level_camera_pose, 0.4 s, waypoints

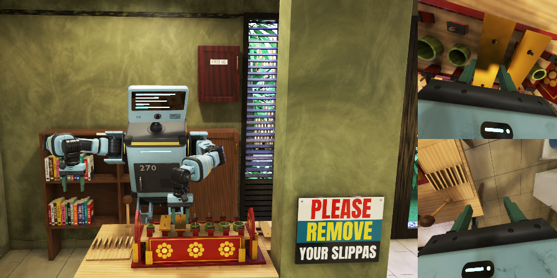R -641 525 1668, 0 100 0, -100 0 -6, 70. L -123 631 1540, 0 100 0, -100 0 -7, 48. Base. Camera 1538, 0 17 99, 100 -1 0
R340631667500600500400500494070 L469658635500600500400500493048 B500500500

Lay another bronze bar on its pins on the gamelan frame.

L469658635500600500400500493058
